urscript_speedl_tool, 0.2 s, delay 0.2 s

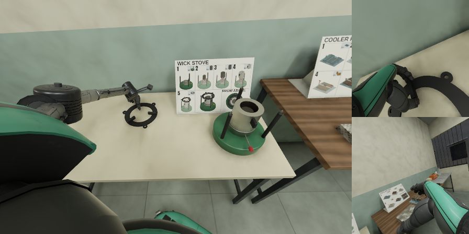R 551 129 -95, -4 43 90, 87 -43 24, 96, tips 15 -12 123, 21 106 124, 4 106 125, -13 107 122, -28 104 102. L -267 583 656, -1 100 1, 37 1 -93, 46, tips 15 -14 124, 24 -74 125, 6 -74 124, -10 -40 62, -21 -39 56. Base. Head 30 43. Camera 598, -3 73 68, 100 4 0

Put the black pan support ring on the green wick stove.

speedl(in_tool([0.000, 0.000, 0.000, 0.00, 0.00, 0.00]), a=5) # right
rq_move(0) # right
set_thumb([0.000, 0.000, 0.000]) # right
set_index([0.000, 0.000, 0.000]) # right
set_middle([0.000, 0.000, 0.000]) # right
set_ring([0.000, 0.000, 0.000]) # right
set_little([0.000, 0.000, 0.000]) # right
speedl(in_tool([0.007, 0.007, -0.082, 0.01, 0.00, 0.02]), a=5) # left
rq_move(175) # left
set_thumb([0.000, 0.000, 0.000]) # left
set_index([0.000, 0.000, 0.000]) # left
set_middle([0.000, 0.000, 0.000]) # left
set_ring([0.000, 0.000, 0.000]) # left
set_little([-0.003, 0.000, -0.006]) # left
set_base([0.000, 0.000, 0.00])
set_head([0.00, 0.00])
